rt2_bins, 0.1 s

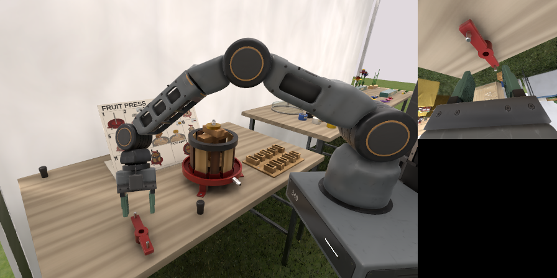R 591 -57 93, -7 42 -90, -99 -16 0, 54. Base. Camera 466 446 500, -9 -92 -38, -100 9 3

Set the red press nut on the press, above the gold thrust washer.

0 127 130 125 116 126 136 107 128 128 128
